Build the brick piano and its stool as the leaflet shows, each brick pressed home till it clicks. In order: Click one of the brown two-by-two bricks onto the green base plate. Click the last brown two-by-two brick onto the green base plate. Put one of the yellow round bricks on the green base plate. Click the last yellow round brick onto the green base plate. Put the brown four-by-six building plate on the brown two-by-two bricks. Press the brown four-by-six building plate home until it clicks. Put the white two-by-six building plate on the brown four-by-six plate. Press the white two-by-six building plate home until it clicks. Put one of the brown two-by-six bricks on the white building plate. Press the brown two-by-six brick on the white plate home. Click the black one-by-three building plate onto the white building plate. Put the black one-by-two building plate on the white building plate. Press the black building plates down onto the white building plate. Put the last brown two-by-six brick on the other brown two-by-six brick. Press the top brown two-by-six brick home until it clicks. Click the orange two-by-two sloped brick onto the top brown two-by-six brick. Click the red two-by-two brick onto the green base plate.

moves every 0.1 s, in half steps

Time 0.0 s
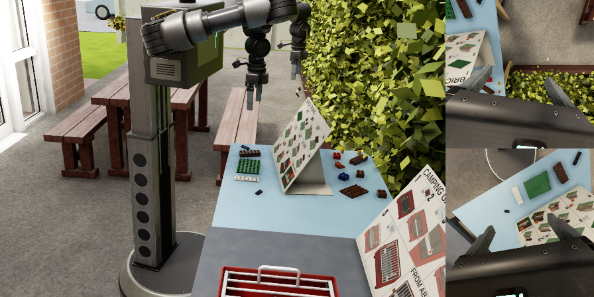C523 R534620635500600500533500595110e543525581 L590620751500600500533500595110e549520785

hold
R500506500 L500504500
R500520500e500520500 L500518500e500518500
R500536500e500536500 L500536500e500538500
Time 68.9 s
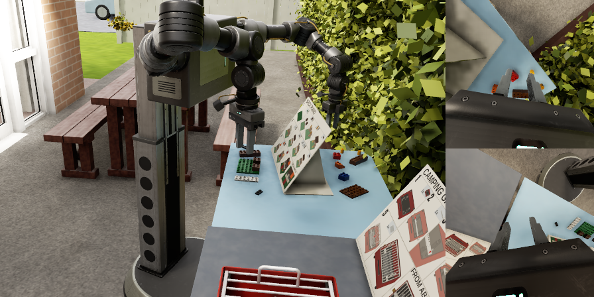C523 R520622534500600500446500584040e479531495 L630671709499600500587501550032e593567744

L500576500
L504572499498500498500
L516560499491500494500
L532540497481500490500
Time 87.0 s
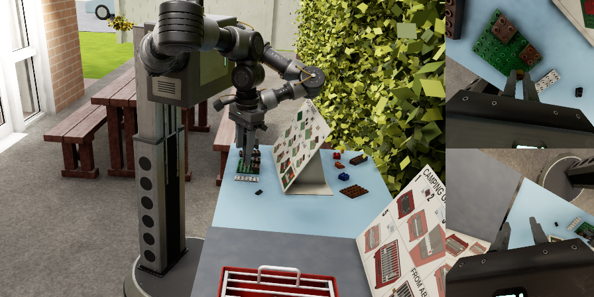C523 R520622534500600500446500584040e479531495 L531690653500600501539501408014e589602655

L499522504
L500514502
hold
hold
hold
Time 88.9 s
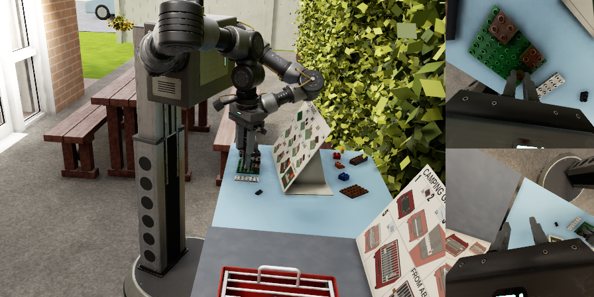C523 R520622534500600500446500584040e479531495 L530694653500600501539500408014e589606658

L500510500
L500514500
L500516500
L502514502
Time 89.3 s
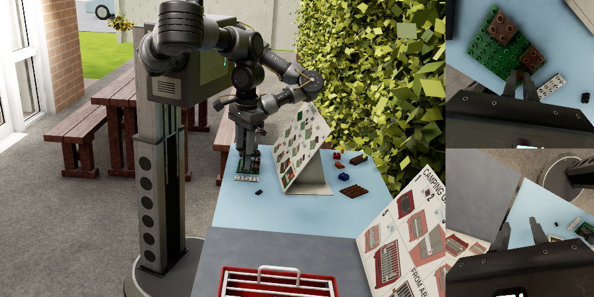C523 R520622534500600500446500584040e479531495 L530695653500600501539500408015e589607659

hold
L500504502
L500500500
hold
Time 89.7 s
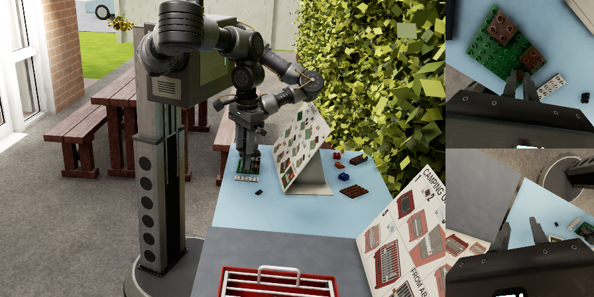C523 R520622534500600500446500584040e479531495 L530695653500600500539500408014e589607659

hold
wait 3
L500500500500500500510
hold
hold
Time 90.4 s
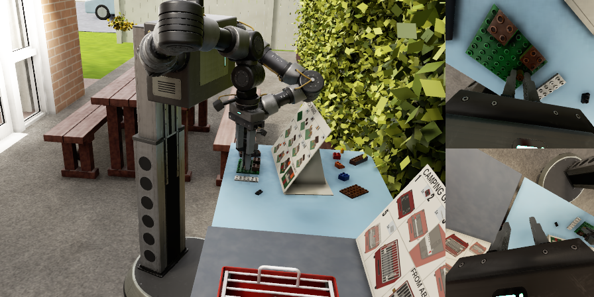C523 R520622534500600500446500584040e479531495 L531695653500600501539500408022e589607659

hold
hold
hold
L500470502
L506440501500500500505
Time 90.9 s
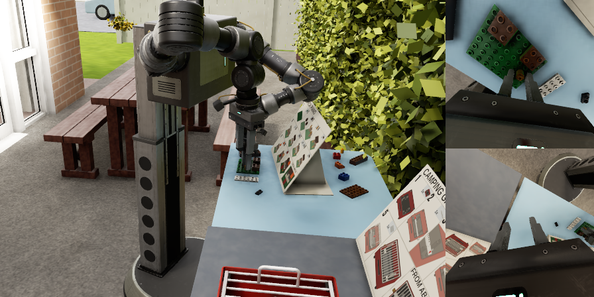C523 R520622534500600500446500584040e479531495 L530694653500600501539500408024e589606658

L523422495500502500500
L543422491500502500510
L565428488500502500500
L577434488500502500506e554398560
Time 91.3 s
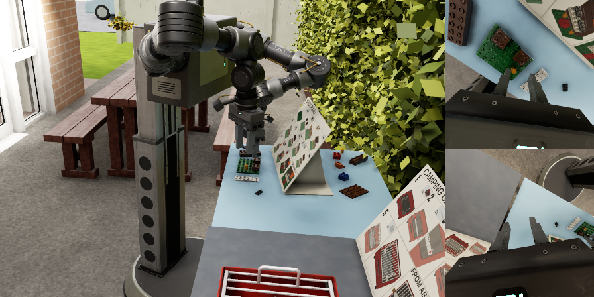C523 R520622533500600500446500584040e479531495 L538678651500600500538500407036e595589658

L581438489
L578436490500502500507
L574432495500500500500
L573428499500496500505
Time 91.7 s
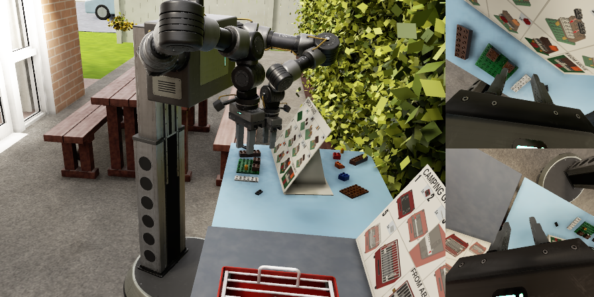C523 R520622534500600500446500584040e479531495 L554665650500600500537500407049e604570672

L571424508500488500500
L564424513500480500504
L552432516500478500500
L542440516500480500506
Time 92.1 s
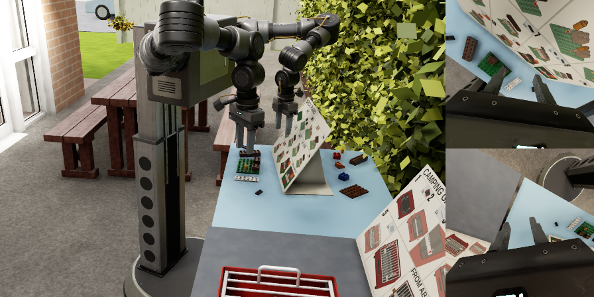C523 R520622534500600500446500584040e479531495 L567651652500600500547500412058e606554689

L543436522502478500500
L550424526502476500505
L552420534500480500500e478430588
L549426539500488500503e476442589
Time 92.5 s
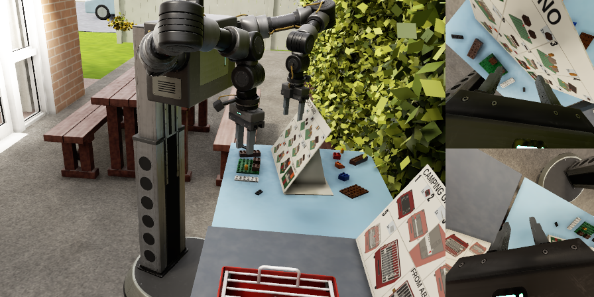C523 R520623534500600500446500584040e479531495 L576637657500600500559500420069e603541704

L543440538e476456579
L536454537500500500505
L538466553
L544474573502500500508e466482593
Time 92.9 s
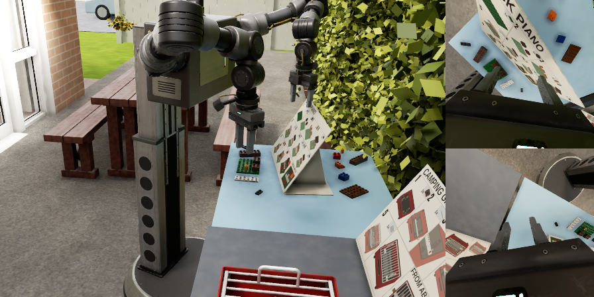C523 R520622534500600500446500584040e479531495 L584626665500600500561500421077e598535720

L549484586500494500500e460490600
L550492590500488500505e460504600
L542500581500484500500
L538504572502486500504
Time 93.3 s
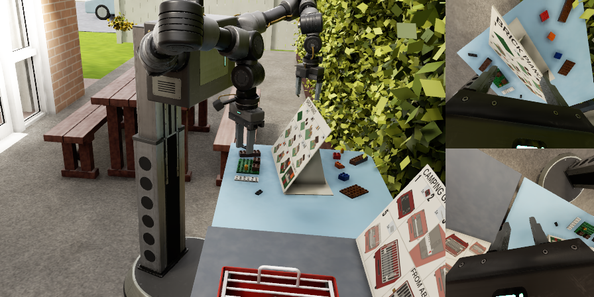C523 R520622534500600500446500584040e479531495 L593624682500600500566500425090e590536740

L534506562502488500500
L532508563502490500508
L536512572502486500500
L542520581500484500505
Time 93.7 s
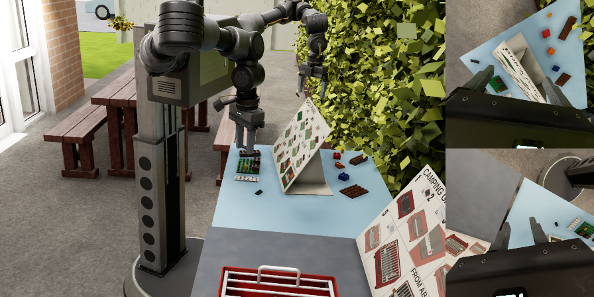C523 R520622534500600500446500584040e479531495 L600626695499600500572501430102e585542751

L544532585500482500500e466538554
L544546583500484498500e469538545
L539556567502486498500
L532564555502486498500
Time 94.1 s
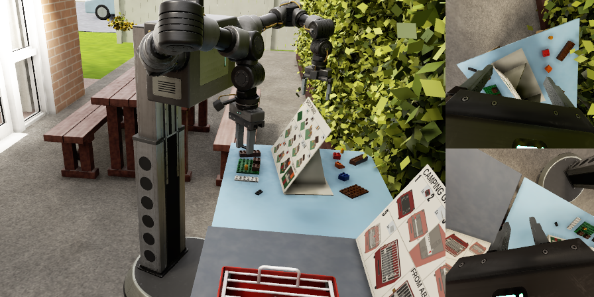C523 R520622534500600500446500584040e479531495 L608634711499600500579500439107e578550761

L526568537502486500500
L524576526500488500503
L530582514500488498500e516534488
L539590508500486498500e523544483
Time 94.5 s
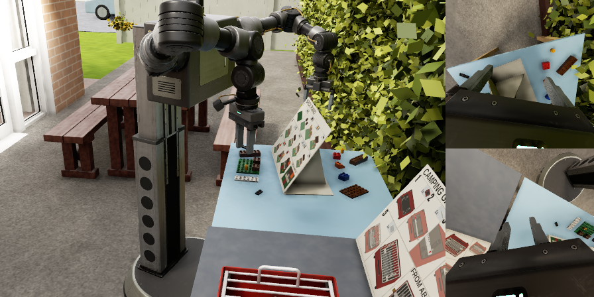C523 R520622534500600500446500584040e479531495 L614649717499600500584501446110e580556761

L545592499500486498500e532548469
Re500500502 L549590492500488498500e538546457
L554588485500488498500
L557584480500488498500
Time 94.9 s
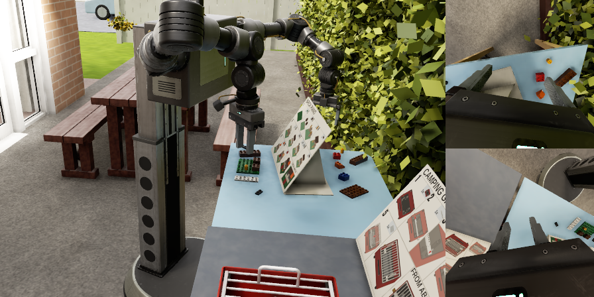C523 R520622534500600500446500584040e479531495 L623667717499600500589501454110e587565753

L558584476500488498500
L556580474500490498500
L548566476500492500500
L537550480500492498500
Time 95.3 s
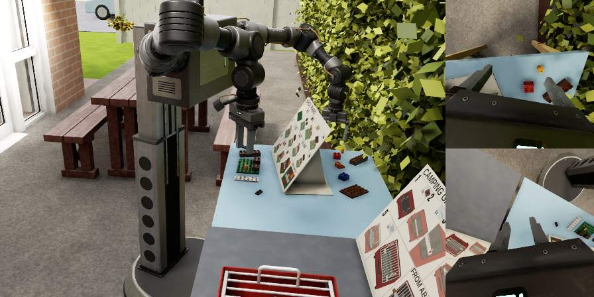C523 R520622534500600500446500584040e479531495 L634683713499600501592501460110e595574740

L522528487
L507510494
L502500498
hold
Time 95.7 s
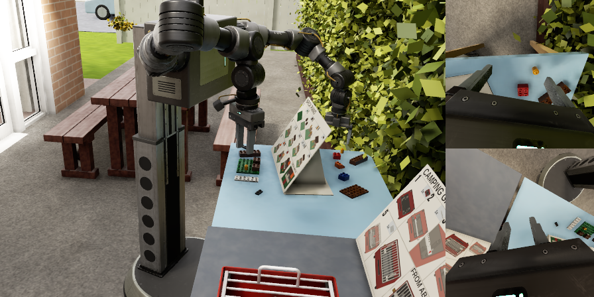C523 R520622534500600500446500584040e479531495 L637686711500600500593500462110e596577736

hold
hold
hold
hold
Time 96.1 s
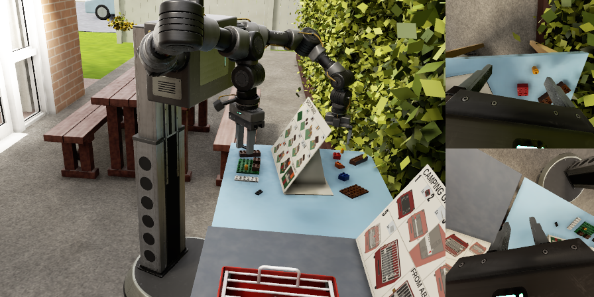C523 R520622534500600500446500584040e479531495 L637686711500600500593500462110e596577736

L500516500
L500534500
L500542500
L500536500
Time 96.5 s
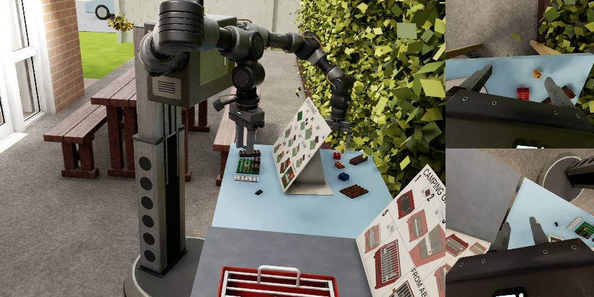C523 R520622534500600500446500584040e479531495 L637692711500600500593500462110e597580734

L500530500500500500500
L498526500
L498516500
hold
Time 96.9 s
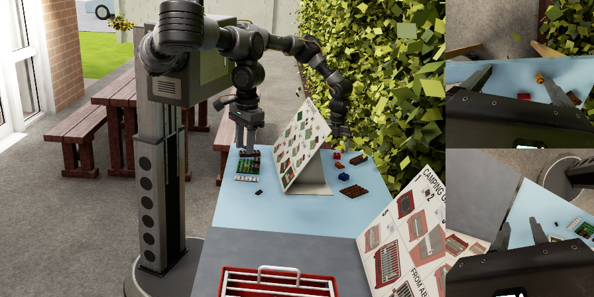C523 R520622534500600500446500584040e479531495 L636697711500600500593500462110e597584732

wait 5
L500500500500500500460
L500500500500500500460
L500500500500500500460
L500500500500500500460
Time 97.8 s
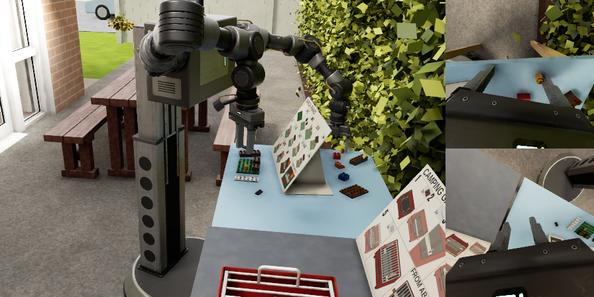C523 R520622534500600500446500584040e479531495 L636697711500600500593500462093e597584732

L500500500500500500460
L500500500500500500460
L500500500500500500460
L500500500500500500460
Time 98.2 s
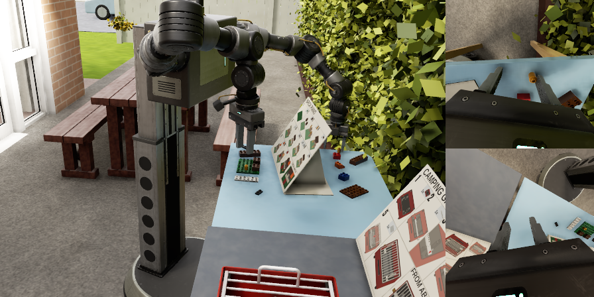C523 R520622534500600500446500584040e479531495 L637697711500600500593500462069e597584732

L500500500500500500460
L500500500500500500460
L500500500500500500460
hold
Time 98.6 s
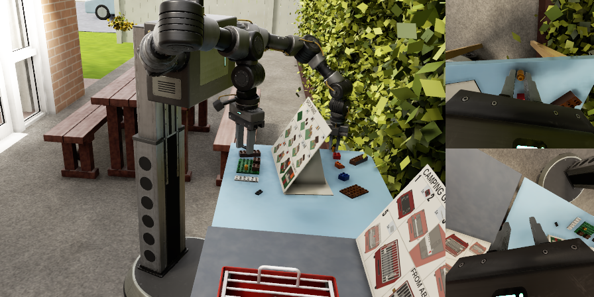C523 R520622534500600500446500584040e479531495 L637697711500600500593500462015e597584732

hold
hold
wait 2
L496468503
L491440508
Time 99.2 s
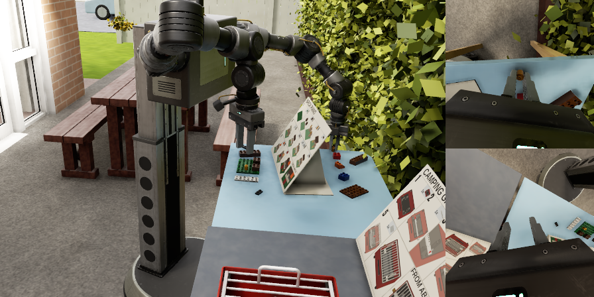C523 R520622534500600500446500584040e479531495 L636695711500600500593500462014e597583733

L471436529500502500500e483446555
L447454548500506502500
L427472560500510502500
L419484560500514500500e440490592
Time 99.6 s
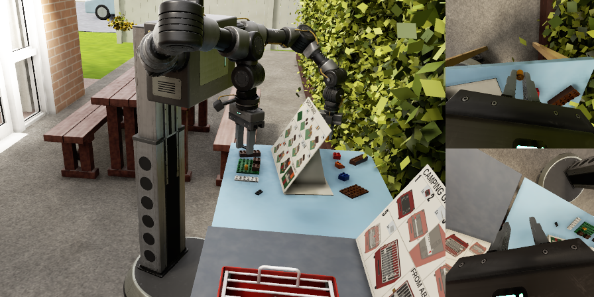C523 R520622534500600500446500584040e479531495 L628685719500600501591500459014e591574746

L419490552500520500500
L423492543500526500500
L435494532498526502500
L438496527500524502500
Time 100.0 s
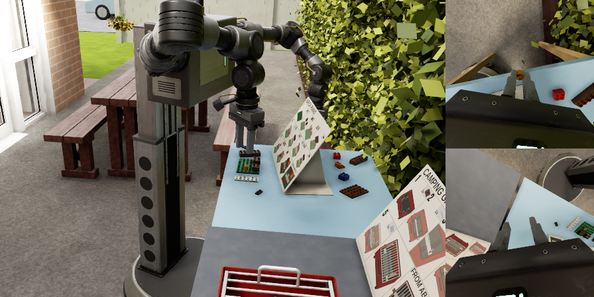C523 R520622534500600500446500584040e479531495 L613683728500600500584500445014e580573760

L428496527500526502500
L414494530500532500500
L403494525500532500500
L403496516500528500500
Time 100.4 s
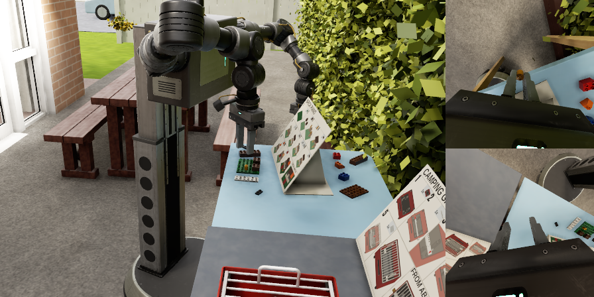C523 R520622534500600500446500584040e479531495 L596682733500600501571500430014e569572770

L421498504500522500500
L438498497498518500500
L436500485498520502500
L419500474500524502500
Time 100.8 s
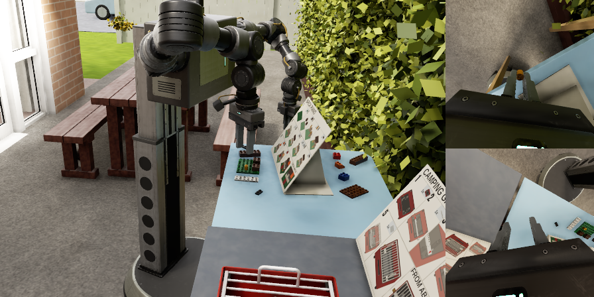C523 R520622534500600500446500584040e479531495 L582682733500600500560500420014e563571775

L415500463500526500500
L423500453500524500500
L441502453500518500500
L460504453500514500500
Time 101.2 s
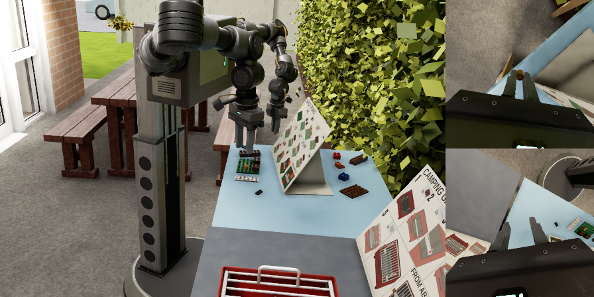C523 R520622534500600500446500584040e479531495 L567682724500600501547500411014e565573773

L463504440498514500500
L461504420498518502500
L462502406500516502500
L469502400500512500500
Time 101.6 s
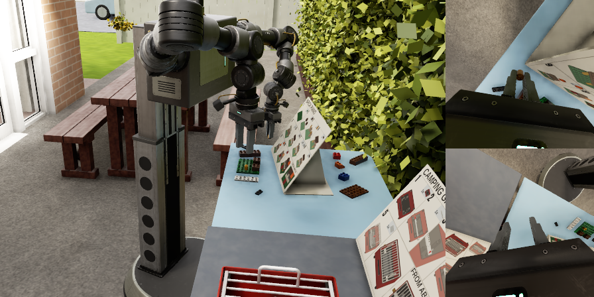C523 R520622534500600500446500584040e479531495 L559683710500600500537500407014e579580760

L478500406500508500500
L485500417
L489498429500504500500
L490498431
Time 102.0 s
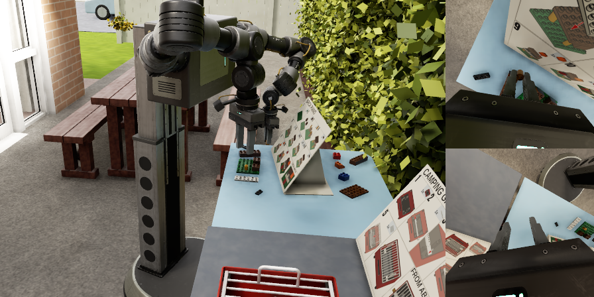C523 R520622534500600500446500584040e479531495 L556683693500600500533500406014e594588736

L487498421502504500500
L486498405502504500500
L484496397502510500500
L482496395500514500500e514500336
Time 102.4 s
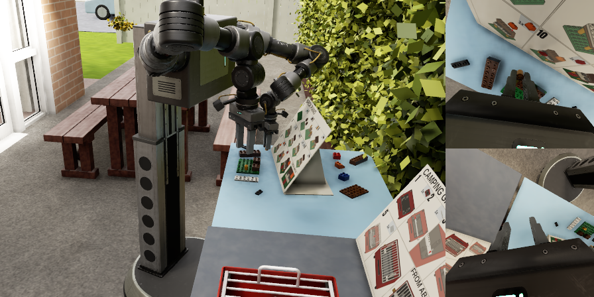C523 R520622534500600500446500584040e479531495 L553682675500600501529501404014e602591706

L479494398500522500500e502492344
L477492399500530500500e492490355
L477492399500532500500e483490371
L477492399498532500500e476490386
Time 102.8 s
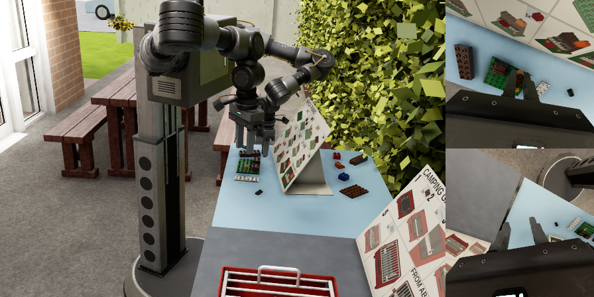C523 R520622534500600500446500584040e479531495 L549681655500600501511501401014e601590677

L477492399498532500500
L475492399498532500500
L476490403500530500500
L477492409500528500500
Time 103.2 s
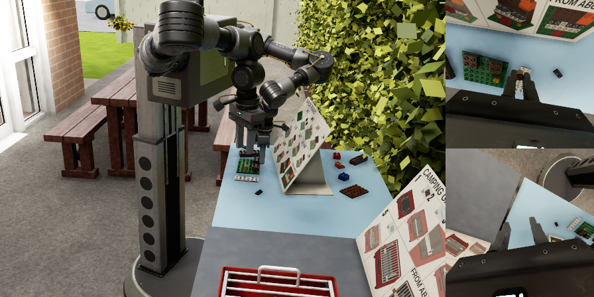C523 R520622534500600500446500584040e479531495 L544680635500600500490500401014e596587657

L481492428500522500500e471472432
L487494448498516500500e476464446
L492496473498510500500e485472466
L498500490
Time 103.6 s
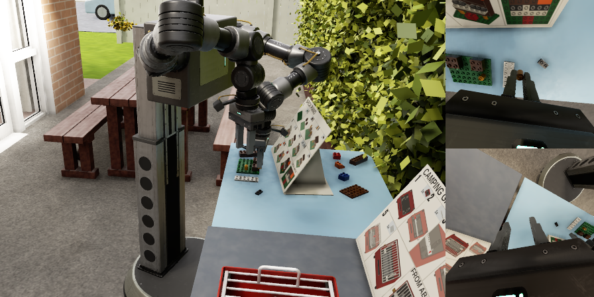C523 R520623533500600500446500584040e479531495 L542678624500600500477500403014e591582646

hold
hold
hold
B500500504
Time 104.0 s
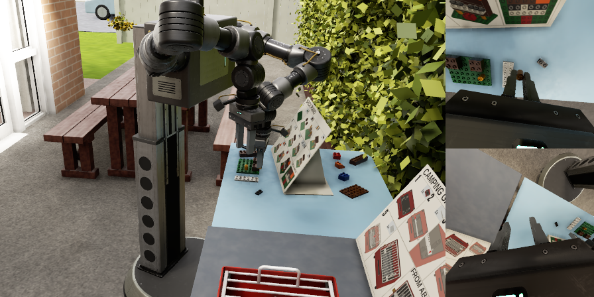C523 R520622534500600500446500584040e479531495 L542679623500600500477500403014e591582646

B499500512
B498500525
B497500539
R503498504 L501500504 B496500551
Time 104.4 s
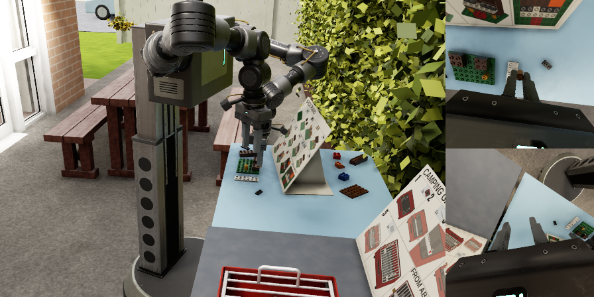C523 R527623538500600500440500580040e488531496 L542678629500600500484500401014e590582655

B495500559
R502500504 B494500568
B494500573
L500500502 B494500576
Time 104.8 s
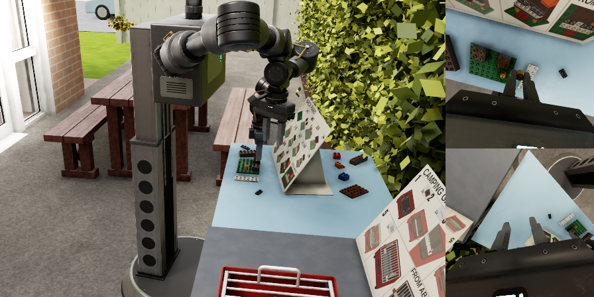C523 R545623553500600500426500567040e515531504 L542679645500600500503500400014e584582680

L500500502500498500500 B494500576
B494500575
B494500569
B495500562
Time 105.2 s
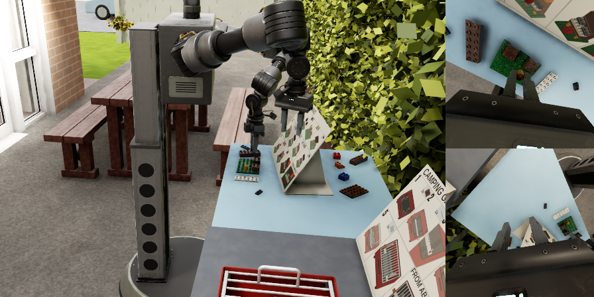C523 R561622574500600500413500549040e543531520 L538679663500600500526500403014e571582706

B495500553
R499500497 B496500542
B497500530
B499500517
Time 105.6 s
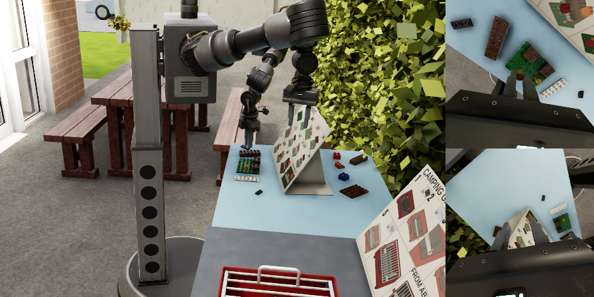C523 R568622587500600500407500537040e557531531 L533679673500600500539500408014e560582720

R500500496 L502500496502502501500
hold
hold
hold
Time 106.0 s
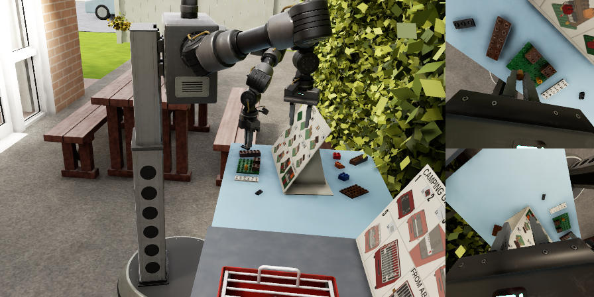C523 R569623588500600500407500536040e558531532 L533679673500600501539501408014e559582720

hold
hold
hold
hold
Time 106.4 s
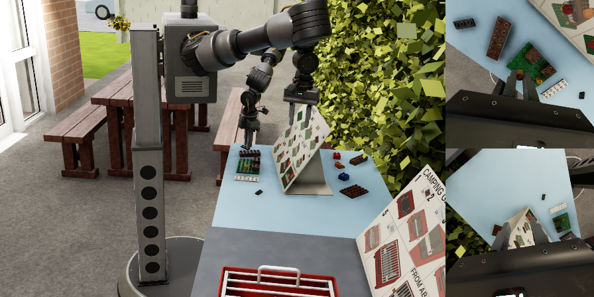C523 R569622588500600500407500536040e558531532 L533679673500600501539501408014e560582720

L500520496500502500500
L501540494
L500550496500502500500
L500544500
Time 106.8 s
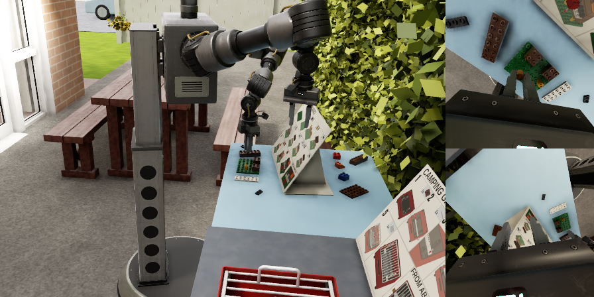C523 R569622588500600500407500536040e558531532 L533685672500600501538501407014e559587719

L498528499
hold
L500500500
hold
hold
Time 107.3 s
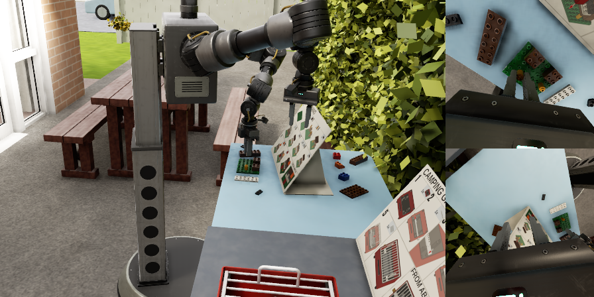C523 R569622588500600500407500536040e558531532 L533688672500600501537501407014e558590719

hold
hold
L501508503500498500500
L500518504500496500500
L500524504
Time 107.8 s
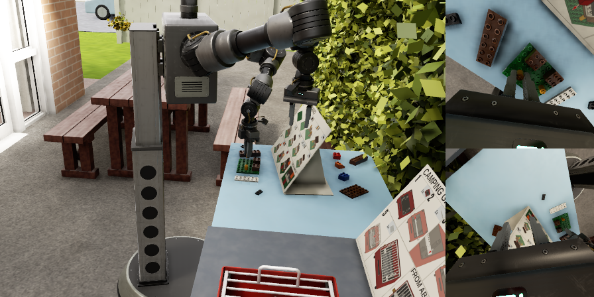C523 R569622588500600500407500536040e558531532 L533690673500600501539501408014e557591720

L501522503
L499514502
hold
hold
hold
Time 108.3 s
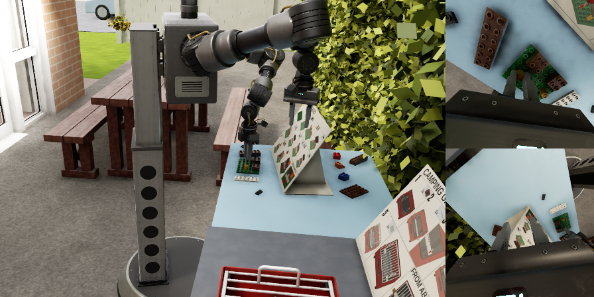C523 R569622588500600500407500536040e558531532 L533693673500600501539501408014e557594721

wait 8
L501502498
L501504498
L498506499
L498506499
